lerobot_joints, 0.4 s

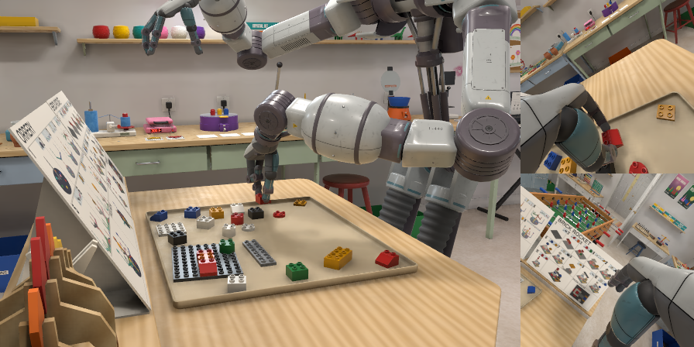R joints 66 56 -34 120 55 -94 43, 650 -300 427, 0 0 -100, 100 0 0, 119, tips 21 -14 152, 30 130 154, 6 130 155. L joints 41 33 -49 108 66 -71 -39, 523 9 55, 0 0 -100, -3 100 0, 12, tips 21 -36 152, 24 -82 154, 9 -55 79. Torso joints 543. Camera 1064 1140 390, -42 -88 -22, -90 43 -1
{"right_j1.pos": 65.7, "right_j2.pos": 56.5, "right_j3.pos": -33.6, "right_j4.pos": 119.6, "right_j5.pos": 55.3, "right_j6.pos": -94.5, "right_j7.pos": 42.6, "right_grip.pos": 100, "right_thumb_x.pos": 21.3, "right_thumb_y.pos": -13.6, "right_thumb_z.pos": 151.9, "right_index_x.pos": 29.9, "right_index_y.pos": 129.6, "right_index_z.pos": 153.6, "right_middle_x.pos": 5.7, "right_middle_y.pos": 130.3, "right_middle_z.pos": 154.5, "left_j1.pos": 41.5, "left_j2.pos": 33.4, "left_j3.pos": -49.0, "left_j4.pos": 107.6, "left_j5.pos": 66.3, "left_j6.pos": -70.6, "left_j7.pos": -39.1, "left_grip.pos": 10, "left_thumb_x.pos": 21.4, "left_thumb_y.pos": -36.2, "left_thumb_z.pos": 152.4, "left_index_x.pos": 23.7, "left_index_y.pos": -81.8, "left_index_z.pos": 154.1, "left_middle_x.pos": 9.0, "left_middle_y.pos": -55.1, "left_middle_z.pos": 79.1, "t1.pos": 543.3}

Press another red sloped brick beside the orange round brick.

{"right_j1.pos": 65.7, "right_j2.pos": 56.5, "right_j3.pos": -33.6, "right_j4.pos": 119.6, "right_j5.pos": 55.3, "right_j6.pos": -94.5, "right_j7.pos": 42.6, "right_grip.pos": 100, "right_thumb_x.pos": 21.2, "right_thumb_y.pos": -13.5, "right_thumb_z.pos": 151.9, "right_index_x.pos": 30.0, "right_index_y.pos": 129.5, "right_index_z.pos": 153.6, "right_middle_x.pos": 5.7, "right_middle_y.pos": 130.2, "right_middle_z.pos": 154.5, "left_j1.pos": 45.0, "left_j2.pos": 36.3, "left_j3.pos": -46.1, "left_j4.pos": 102.5, "left_j5.pos": 75.1, "left_j6.pos": -73.5, "left_j7.pos": -48.2, "left_grip.pos": 0, "left_thumb_x.pos": 23.5, "left_thumb_y.pos": -57.3, "left_thumb_z.pos": 146.0, "left_index_x.pos": 26.8, "left_index_y.pos": -60.2, "left_index_z.pos": 147.5, "left_middle_x.pos": 9.0, "left_middle_y.pos": -55.2, "left_middle_z.pos": 78.7, "t1.pos": 543.3}
